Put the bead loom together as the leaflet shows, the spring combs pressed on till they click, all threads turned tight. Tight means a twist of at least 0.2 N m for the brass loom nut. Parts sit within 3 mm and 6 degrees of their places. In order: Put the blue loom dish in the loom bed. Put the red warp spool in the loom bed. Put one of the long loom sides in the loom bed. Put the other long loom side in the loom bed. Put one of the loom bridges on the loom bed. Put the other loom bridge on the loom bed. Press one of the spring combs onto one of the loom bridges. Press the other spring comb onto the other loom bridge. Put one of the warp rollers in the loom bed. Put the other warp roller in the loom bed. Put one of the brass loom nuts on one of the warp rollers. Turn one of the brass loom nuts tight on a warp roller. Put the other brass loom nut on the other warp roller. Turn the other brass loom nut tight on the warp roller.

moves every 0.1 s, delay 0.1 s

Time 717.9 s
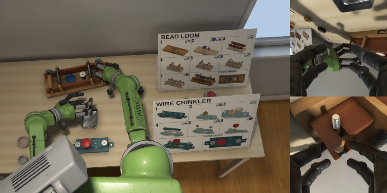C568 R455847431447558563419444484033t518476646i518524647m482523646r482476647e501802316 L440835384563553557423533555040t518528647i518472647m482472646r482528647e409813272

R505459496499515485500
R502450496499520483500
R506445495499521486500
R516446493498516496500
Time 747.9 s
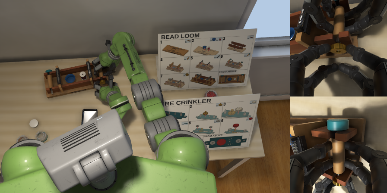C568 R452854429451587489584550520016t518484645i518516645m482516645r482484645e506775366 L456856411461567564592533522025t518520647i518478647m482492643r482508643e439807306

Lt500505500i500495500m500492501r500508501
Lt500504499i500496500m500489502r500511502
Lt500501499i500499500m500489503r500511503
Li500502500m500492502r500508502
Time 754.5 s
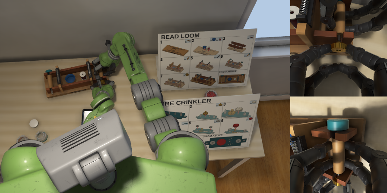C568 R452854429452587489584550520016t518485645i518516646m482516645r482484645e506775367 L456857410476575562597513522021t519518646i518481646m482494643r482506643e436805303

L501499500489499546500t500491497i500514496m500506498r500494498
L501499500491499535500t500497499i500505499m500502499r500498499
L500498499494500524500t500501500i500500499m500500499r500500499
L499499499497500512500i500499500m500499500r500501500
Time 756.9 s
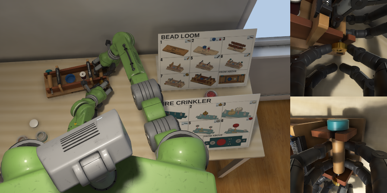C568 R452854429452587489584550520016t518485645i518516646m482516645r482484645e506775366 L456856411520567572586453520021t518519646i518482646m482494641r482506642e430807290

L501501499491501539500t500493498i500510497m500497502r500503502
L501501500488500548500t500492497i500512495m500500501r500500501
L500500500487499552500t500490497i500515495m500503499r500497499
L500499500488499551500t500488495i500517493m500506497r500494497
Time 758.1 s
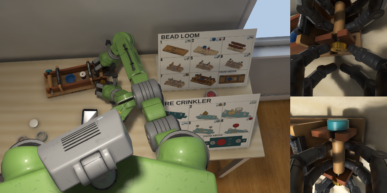C568 R452854429451587489584550520016t518485645i518516646m482516645r482484645e506775366 L455857410461571558592533522029t519523646i518478647m482489643r482511643e440804308

L499500499512500448500i500503500m500494503r500506503
L500499499512500449500t500496500i500505500
L500499500512500455500t500496501m500497503
L500498500510500466500t500497499i500504498m500502499r500497499
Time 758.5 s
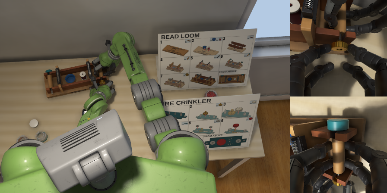C568 R452854429452587489584550520016t518485645i518516646m482516645r482484645e506775367 L457856410512571569591464522025t519520647i518480647m482484646r482516646e430806292

L499499500506500478500t500492497i500514495m500512496r500488496
L500499500502500495500t500486494i500521491m500519492r500480492
L501500500498500510500t500491496i500515494m500510496r500490496
L501500499494501526500t500495498i500507498m500498501r500502501
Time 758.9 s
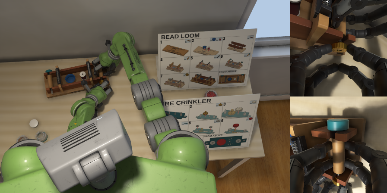C568 R452854429452587489584550520016t518485645i518516646m482516645r482484645e506775366 L456856411520567572586453520021t519519646i518482646m482494642r482506642e430806290

Rt500521489m500472486 L501501499491500538500t500494498i500510497m500501500r500500499
L501501500489500548500t500492497i500513495m500503498r500497498
L500500500487499553500t500490496i500515494m500506497r500494497
L500499500487499551500t500489496i500518493m500508496r500492497
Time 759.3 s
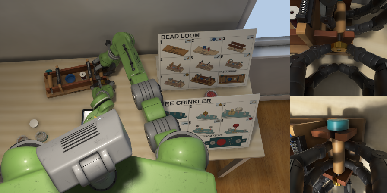C568 R452854429452587489584550520016t518485645i518516646m482516645r482484645e506775367 L455857410475575562597514522022t519519646i518482646m482494642r482506642e436804303

L501498500489499546500t500491497i500514495m500506498r500494498
L501498499492500535500t500497499i500505498m500502499r500498499
L501498499495500522500t500501500i500499500m500499500r500501500
L500499499498500505500t500501500i500499500m500498500r500502500
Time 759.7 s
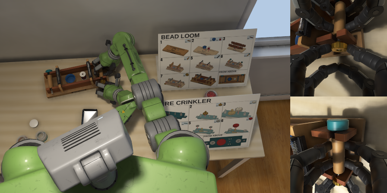C568 R452854429451587489584550520016t518484645i518516646m482515645r482484645e506775366 L455856410440560554577561519024t519520646i518481646m482493643r482507642e447802316

L499499499502500490500t500502500i500498500m500498500r500503500
L498500499506500474500t500502500i500498500m500497500r500503500
L499501499509500462500t500502500m500498500
L499501499511500453500m500493502r500507502
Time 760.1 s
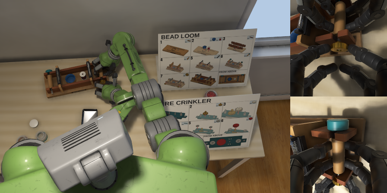C568 R452854429451587489584550520016t518484645i518516646m482515645r482484645e506775366 L455857410461572558592533522029t519523646i518478646m482490643r482510642e440803308

L499500499512500449500t499499501i500502500m500493504r500507504
L500499499512500450500t499497501i500504501
L500498499512500455500t500496500i500504500
L499498500510500466500t500495500i500504500
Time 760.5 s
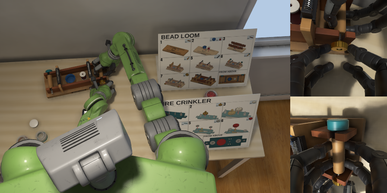C568 R452854429452587489584550520016t518484645i518516646m482515645r482484645e506775367 L457856410512571569591464522025t518521647i518480647m482483646r482517646e430805292

L499499500507500478500t500495498i500508497m500507498r500493498
L500500500502500494500t500489496i500517494m500516494r500484494
L501501500497500510500t500485493i500524489m500522490r500479490
L502501500493501527500i500522490m500516492
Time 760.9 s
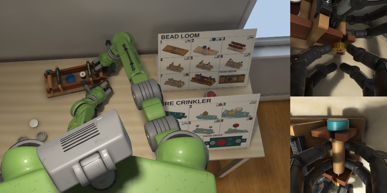C568 R452854429452587489584550520016t518484645i518516646m482515645r482484645e506775367 L456856411520567572586453520021t518519646i518482646m482494643r482506642e430805290

L501501499491500539500t500484494i500522491m500512495r500489495
L500501499489500547500i500523491m500512495r500488495
L500500500488500552500i500523490m500512494
L500500500487499551500
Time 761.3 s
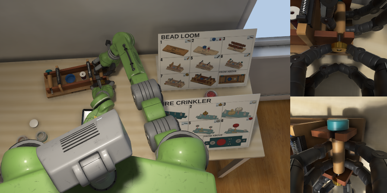C568 R452854429452587489584550520016t518484645i518516646m482515645r482484645e506775367 L455857410476575562597513522021t519519646i518482646m482495643r482506643e436803303

L501500499489499547500t500489496i500517494m500508496r500492496
L501499499492500535500t500496499i500506499m500503499r500497499
L500499499494500523500t500501500i500499500m500499500r500501500
L499499499497499512500t500502500m500499500r500501500
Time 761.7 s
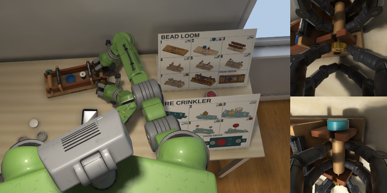C568 R452854429451587489584550520016t518484645i518516646m482515645r482484645e506775366 L455856410440560554577561518023t519520646i518481647m482494643r482507643e448801316

Lt500502500i500499500m500499500r500502500
L500500500499500501500t500502500i500498500m500498500r500502500
L500499500t500503500i500497500m500497500r500503500
Lt500502500
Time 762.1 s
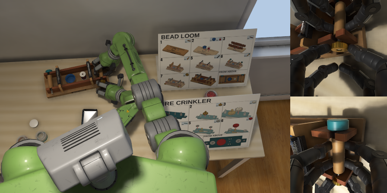C568 R452854429451587489584550520016t518484645i518516646m482515645r482484645e506775366 L455856410437558552574565517029t519523646i518478647m482491643r482509643e449801317

L500500499501500499500t500500499m500493501r500507501
L500500499502500493500t500498500m500489502r500510502
L499500499504500485500t500499501m500490503r500510503
L499500499506500473500t500500501m500493502r500507502
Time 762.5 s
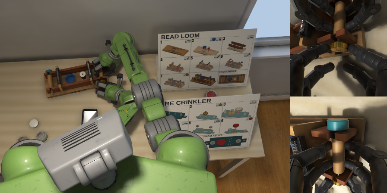C568 R452854429451587489584550520016t518484645i518516646m482515645r482484645e506775366 L455856410443562554580557519030t519523646i518477647m482482645r482519645e446801315

L499501499509500462500m500496501r500504501
L499500500511500453500
L499500499512500448500t500497500i500503500m500502500r500498500
L500499499513500450500t500494500i500505500m500505500r500496500
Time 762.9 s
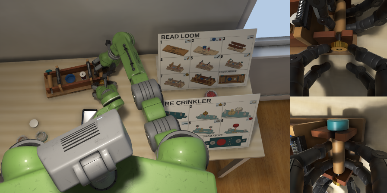C568 R452854429451587489584550520016t518484645i518516646m482515645r482484645e506775366 L456857410488576563597496523029t519522647i518478647m482478646r482522646e433803300

L500498500512500455500i500505500
L500498500509500466500t500498499i500501500m500501500r500500501
L499499500506500478500t500493497i500510496m500507497r500493497
L500500500502500495500t500487495i500518493m500515494r500484494
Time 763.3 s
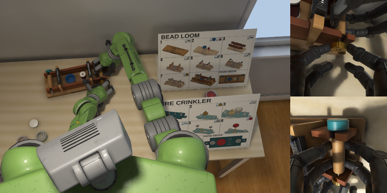C568 R452854429452587489584550520016t518484645i518516646m482515645r482484645e506775367 L457856411523565572583448520023t519519647i518480647m482483646r482518646e430805290

L500501500498500510500t500486495i500520492m500517493r500483493
L501501499494501526500t500488496i500516494m500509497r500491497
L501501499491500538500t500494498i500509497m500496502r500504502
L500501500488500548500t500493498i500510497m500496502
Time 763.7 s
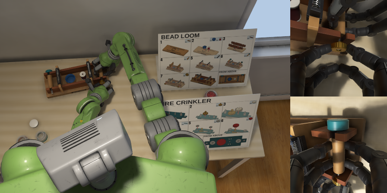C568 R452854429452587489584550520016t518484645i518516646m482515645r482484645e506775366 L456857410503573568595476522022t519519647i518481646m482493642r482508642e431803295

L500500500487499553500t500492497i500512496m500499500r500501500
L500499500488499551500t500490496i500514495m500503498r500497498
L501499499489500546500t500492497i500511496
L501498499491500535500t500497499i500504499m500500501r500500501
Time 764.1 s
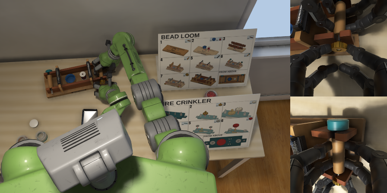C568 R452854429451587489584550520016t518484645i518516646m482515645r482484645e506775366 L455857410451567556586546520022t519519646i518481646m482493642r482508642e443801312

L500498499495500522500t500501500i500499500m500497501r500503501
L500499500499500505500t500502500i500499500m500497501r500503501
L499500499502500490500t500502500i500498500m500496501r500504501
L498500499506500474500t500502500i500498500m500496501r500504501
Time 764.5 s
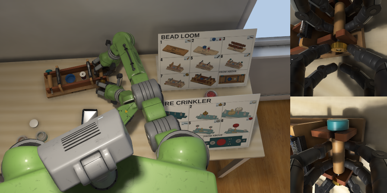C568 R452854429451587489584550520016t518484645i518516646m482515645r482484645e506775366 L455856410443562554580557519026t519521647i518479646m482490643r482511643e446801315

L499500499509500461500t500503500i500497500m500496501r500504501
L499500499511500452500t500501500i500499500m500493501r500506501
L500500499512500448500t500496500i500503500m500496503r500503503
L500499500513500450500t500495500i500505500
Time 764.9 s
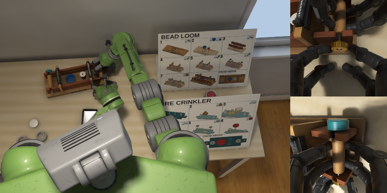C568 R452854429451587489584550520016t518484645i518516646m482515645r482484645e506775366 L456857410488576563597497523028t519522647i518478646m482484645r482517645e433802300

L500498500512500455500t500495500i500505500
L500498500509500465500t500497499i500504499m500503499r500497499
L499499500506499478500t500491496i500512495m500511495r500489495
L500499500502500495500t500485494i500520492m500519492r500481492
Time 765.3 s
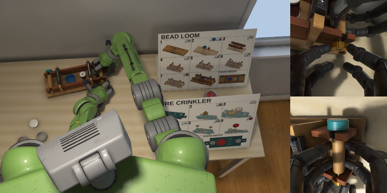C568 R452854429452587489584550520016t518484645i518516646m482515645r482484645e506775367 L457856411523565572583448520023t519519647i518481646m482487645r482513645e430804290

L500500500498500510500t500487495i500518493m500514494r500486494
Rt500521490 L501500499494501526500t500485494i500519492m500510495r500490495
L501500499491500538500t500488495i500517493m500506497r500494497
L500500500489500547500t500490496i500514495m500503499r500496499
